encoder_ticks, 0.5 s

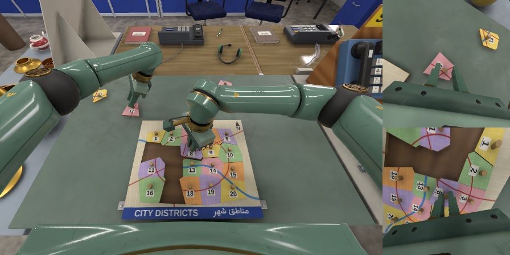R joints 81 20 -89 110 -134 98 -61, 380 -3 45, -9 15 -98, 87 50 0, 11. L joints 87 13 -93 49 116 -136 18, 585 250 46, -20 54 -82, 94 34 0, 29. Torso joints 277. Base. Head 0 57. Camera 161 0 499, 54 0 -84, 0 -100 0
2969,2276,1030,3299,526,3168,1356,11,3037,2196,988,2608,3371,501,2247,29,277,0,0,2048,2047,2697

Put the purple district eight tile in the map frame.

2958,2278,1019,3289,519,3155,1351,0,3017,2182,991,2580,3335,529,2222,29,277,0,0,2048,2047,2696
